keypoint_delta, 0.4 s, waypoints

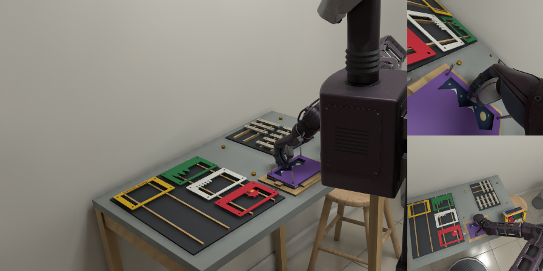R 163 806 1464, -10 100 -3, -74 -5 67, 6, tips 12 29 104, 17 48 105, 3 48 105, -11 46 102, -23 44 91. Base. Camera 834, -5 42 91, 99 11 0

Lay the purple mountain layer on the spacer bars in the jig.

R500499501496499505505500497t500515495i499491496m501496498r501498500l500501500 B500500500
